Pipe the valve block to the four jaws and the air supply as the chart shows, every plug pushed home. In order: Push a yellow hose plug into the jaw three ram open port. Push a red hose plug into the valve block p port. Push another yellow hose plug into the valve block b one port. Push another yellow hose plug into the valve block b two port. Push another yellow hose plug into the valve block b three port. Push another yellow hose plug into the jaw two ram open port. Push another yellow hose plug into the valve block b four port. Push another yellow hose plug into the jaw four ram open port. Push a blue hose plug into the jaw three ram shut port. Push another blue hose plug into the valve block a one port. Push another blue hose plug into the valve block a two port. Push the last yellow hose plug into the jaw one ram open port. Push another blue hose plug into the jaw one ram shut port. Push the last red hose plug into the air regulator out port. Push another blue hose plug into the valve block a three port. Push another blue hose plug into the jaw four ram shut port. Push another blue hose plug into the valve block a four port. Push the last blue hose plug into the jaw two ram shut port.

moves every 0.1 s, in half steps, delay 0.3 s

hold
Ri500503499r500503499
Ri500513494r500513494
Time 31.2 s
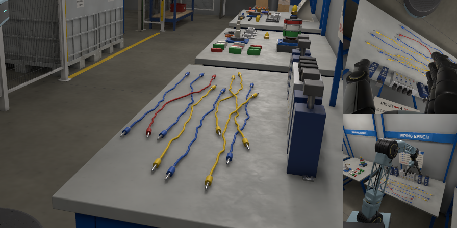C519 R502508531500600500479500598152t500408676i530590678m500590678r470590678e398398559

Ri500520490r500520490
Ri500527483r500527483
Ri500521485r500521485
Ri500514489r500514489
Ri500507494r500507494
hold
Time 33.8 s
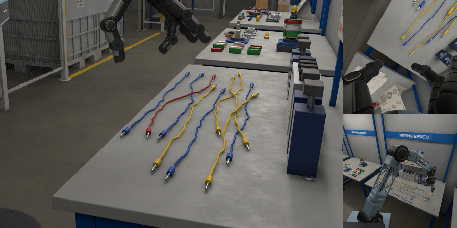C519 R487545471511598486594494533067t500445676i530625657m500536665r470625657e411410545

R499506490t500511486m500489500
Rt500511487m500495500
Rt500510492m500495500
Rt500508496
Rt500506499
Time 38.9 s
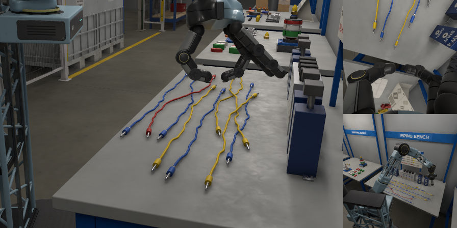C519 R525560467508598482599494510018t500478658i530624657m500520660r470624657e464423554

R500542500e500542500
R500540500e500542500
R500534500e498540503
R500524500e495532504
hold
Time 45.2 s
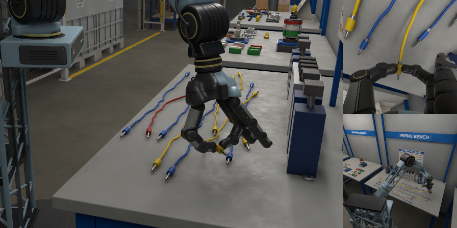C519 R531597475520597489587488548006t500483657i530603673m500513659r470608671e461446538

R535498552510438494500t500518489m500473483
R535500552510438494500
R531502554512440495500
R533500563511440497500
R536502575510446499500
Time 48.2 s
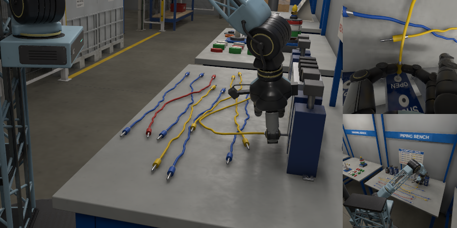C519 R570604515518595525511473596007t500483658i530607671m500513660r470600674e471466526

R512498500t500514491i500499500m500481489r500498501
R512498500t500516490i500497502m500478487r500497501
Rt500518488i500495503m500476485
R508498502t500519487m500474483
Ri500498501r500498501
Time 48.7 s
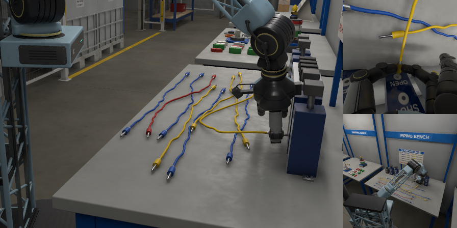C519 R572604515518595525511473596006t500483658i530606671m500512660r470598675e473468526

Ri500499500
R503498502i500499500
Ri500498501
Rt500514491i500498501m500481489
Rt500504498i500500501m500494498
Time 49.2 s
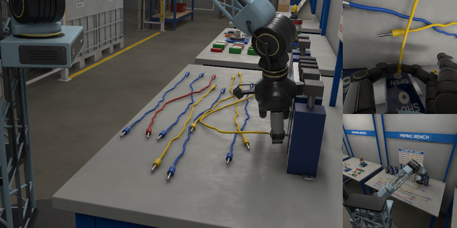C519 R572604515518595525511473596006t500483658i530602673m500512660r470595676e473468526

R503498502501498498500t500499500i500501499m500499500
R498502503499494493500m500501500
R491504504497490485500t500499499
R486508504496490482500m500501499
R485508506498490483500t500497500i500501500m500503499
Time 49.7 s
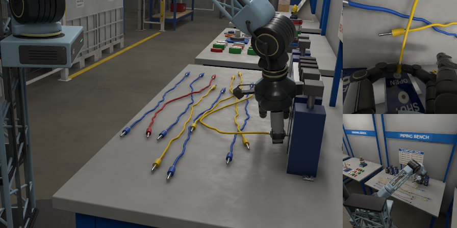C519 R573604515520595525509473596009t500481658i530601674m500513661r470595677e472467525

R489506503t500495500i500509495m500506499r500511494
R495502502500498496500t500495500i500515491m500506500r500517491
Rt500498500i500515490m500503500r500520488
Rt500501500i500511491r500516489
Rt500505500i500509492m500498500r500514489
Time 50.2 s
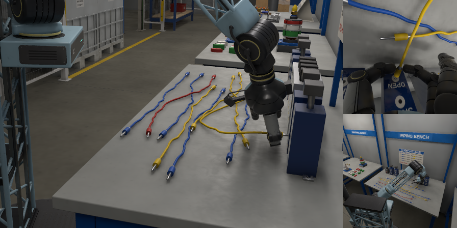C519 R570605516529592525499474597019t500477658i530610669m500519660r470604672e465466520

R498500499502500501500t500507500i500507494m500495500r500510492
Rt500505500
Rt500501500m500495500
R502500501t500498500m500495500
Rt500501499m500496498r500499501
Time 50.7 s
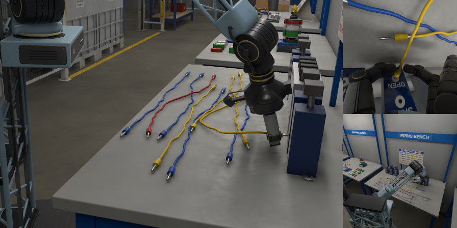C519 R570605516529592526499473596012t500481658i530622659m500516660r470625657e465466519

R503500499t500507496i500496503m500491494r500496504
R505498498t500508496i500491507m500490494r500491508
R510498499t500509496m500489494r500491507
R514498496t500510495i500492506m500486492r500492506
R515498497t500511494i500492506m500483490r500492506
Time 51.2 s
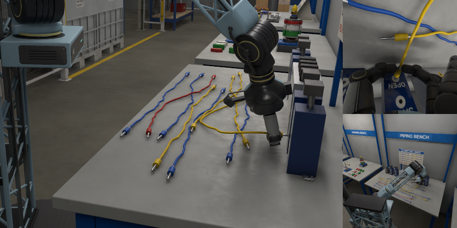C519 R570605516529592526500473596008t500482657i530620661m500513659r470621660e465467519

R518498496t500512494i500492505m500480489r500492505
R521498496t500514493i500492505m500478487r500492505
R524498495t500515492i500492505m500475485r500494504
R521498496t500515491i500492505m500474483r500493504
R518498496i500492504
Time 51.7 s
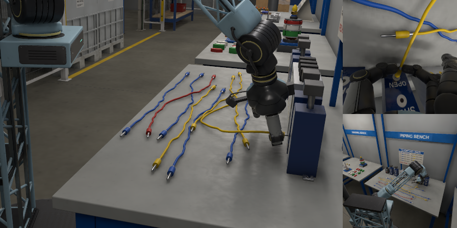C519 R572605515529592526500473596006t500484656i530608669m500514659r470607670e466468519

R520498497i500494503m500474484r500497501
Ri500495502r500497501
Rt500515492i500496502r500497501
R514496499r500495502
R512496500
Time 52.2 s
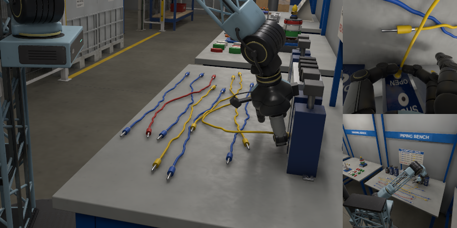C519 R574605515529592526500473596006t500484656i530597675m500514659r470600674e467469519

R512496500502500501500
hold
R512498500500500500500
hold
hold
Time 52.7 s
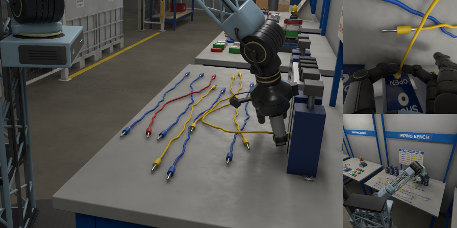C519 R574605515529592526500472596006t500484656i530595677m500514659r470596676e467469519

R505498498i500501499
R500500500t500509495i500509495m500482490r500508496
R498500499502500501500t500500499i500522487m500496497r500517491
R498498499t500494502i500522487m500505501r500522487
R490486497t500494502i500516489m500507501r500521485
R477472496500502500500t500494502i500512491m500506501
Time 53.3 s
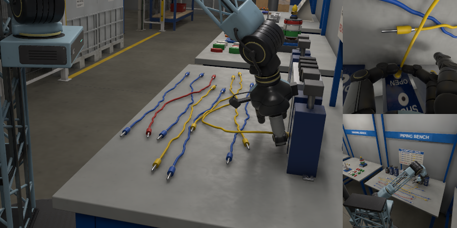C519 R574605515530592526500473596006t500484656i530600674m500514659r470600674e466469519

R452460500497510501500t500497500
R431454504496520502500t500499500m500501500
R408460517495534504500m500499500e438412536
R394472525494546506500e432410542
R384486531493552508500e449412565
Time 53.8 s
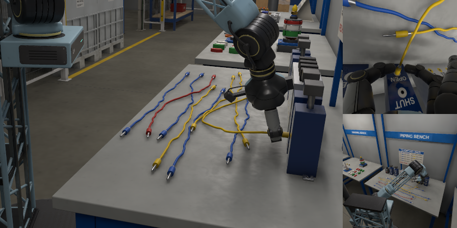C519 R566599514531592524505473596020t500477658i530624658m500521660r470624658e459458522

R382496530492554509500
R384502531494554510500
R387504528496552511500
R389506525496550511500
R392508524496550511500e510460593
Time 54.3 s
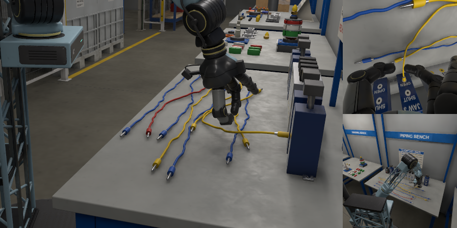C519 R537594520532595504548480585019t500477658i530625657m500520660r470624657e447436540

R394512525498550512500e513470583
R394516525499550513500e518480574
R405524522499546513500e526490563
R418530518499538511500e534502549
R438532513500526509500e535508531
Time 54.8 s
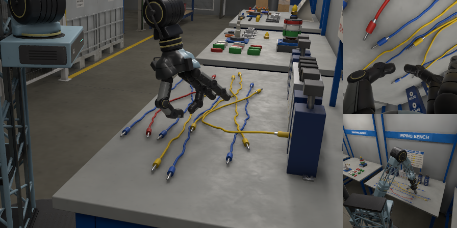C519 R507597527522597489583487554019t500477658i530625657m500520660r470624657e448426561

R458528509499514506500e530510517
R476518505500506504500
hold
hold
R500502500499498502500
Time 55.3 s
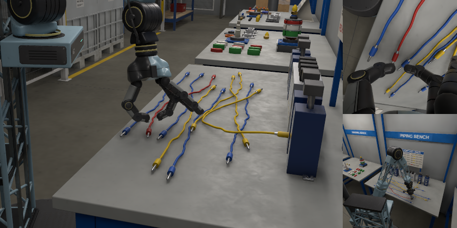C519 R490604530512598484595493531019t500477658i530625657m500520660r470624657e454427567

R492516507497492501500
R481528512497488501500
R485532510497490501500
R494526503
R499520502
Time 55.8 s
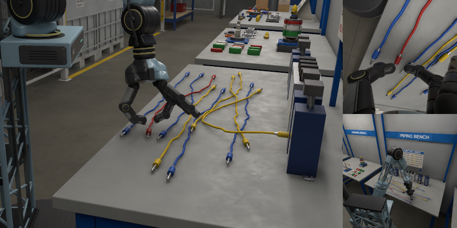C519 R488606531512598484594494534019t500477658i530625657m500520660r470624657e457429567

R500516500
R500512500
R500508500
hold
Rt500500501
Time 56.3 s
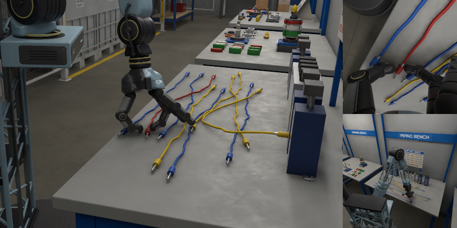C519 R486612532512598483593495537019t500478658i530625657m500520660r470624657e462432566

hold
hold
Rt500502501m500496500
Rt500504501m500495500
Rm500495500
